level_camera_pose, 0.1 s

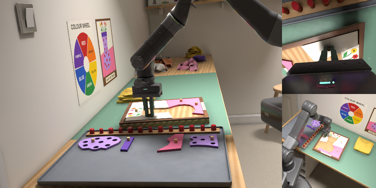R -3 376 1250, 0 100 0, -96 0 28, 11. Base. Camera 420, -2 23 97, 99 10 0
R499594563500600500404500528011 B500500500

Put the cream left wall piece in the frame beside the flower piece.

R498594562500600500404500528007
